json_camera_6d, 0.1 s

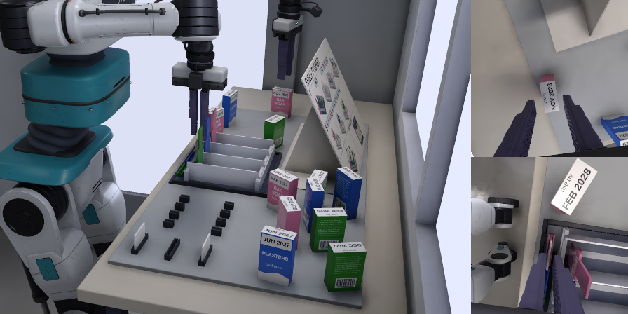R -94 -69 1458, -5 91 42, 98 14 -18, 11. L 146 -251 1711, -4 91 42, -41 37 -84, 42. Base. Camera 632, 5 -91 -42
{"right": {"position": [-0.094, -0.069, 1.458], "rotation": [0.216, -0.399, 0.891, 0.975, 0.135, -0.176], "gripper": 0.011}, "left": {"position": [0.146, -0.251, 1.711], "rotation": [0.912, 0.208, -0.353, -0.408, 0.366, -0.836], "gripper": 0.042}, "base": [0.000, 0.000, 0.000]}

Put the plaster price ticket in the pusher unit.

{"right": {"position": [-0.100, -0.089, 1.411], "rotation": [0.216, -0.398, 0.892, 0.975, 0.135, -0.176], "gripper": 0.022}, "left": {"position": [0.146, -0.251, 1.711], "rotation": [0.912, 0.208, -0.353, -0.407, 0.367, -0.836], "gripper": 0.042}, "base": [0.000, 0.000, 0.000]}
